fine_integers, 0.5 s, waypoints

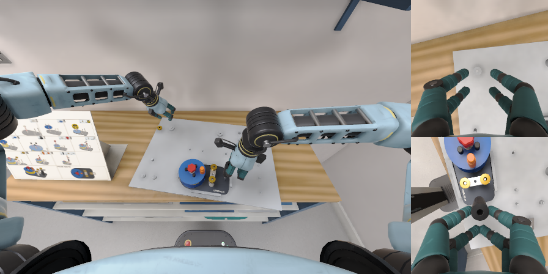R 339 -100 151, 6 10 -99, 94 -33 2, 21, tips 19 -18 130, 19 19 131, -19 6 127, -19 -6 126. L 616 189 144, 41 -11 -91, -26 -96 0, 35, tips 18 26 131, 19 -26 131, -19 -26 131, -19 26 131. Base. Head 0 52. Camera 130 0 587, 62 0 -78, 0 -100 0
33897,-9970,15115,-25201,-17894,-1654,2130,1868,-1802,13022,1857,1948,13073,-1857,618,12657,-1857,-552,12625,61551,18941,14423,29890,-4021,6639,3527,1849,2579,13089,1857,-2568,13087,-1857,-2579,13107,-1857,2582,13115,0,0,0,14,8989

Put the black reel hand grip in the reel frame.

33933,-9907,13780,-25199,-17889,-1676,665,1869,-477,12550,1857,-367,12142,-1857,-193,12245,-1857,264,12234,61550,18935,14435,29892,-4023,6639,3530,1849,2570,13090,1857,-2547,13088,-1857,-2619,13086,-1857,2647,13087,-3,-5,-5,9,8989
